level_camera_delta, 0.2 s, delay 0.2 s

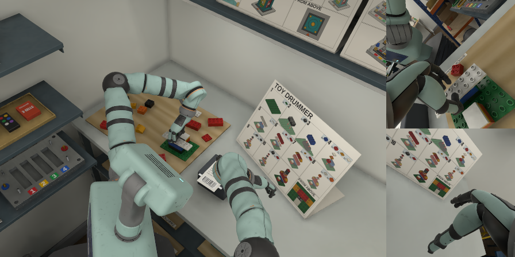R 195 954 621, 0 100 0, 98 0 22, 81, tips 13 -10 103, 18 89 104, 3 90 105. L -52 1072 953, 0 100 0, 58 0 81, 13, tips 14 -21 91, 14 -57 92, 6 -36 63. Base. Camera 1140, 1 73 69, 100 -1 0

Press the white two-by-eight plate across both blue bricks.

R500500500 L500508500500500500497t500499500i501502500m500500500 B500500500
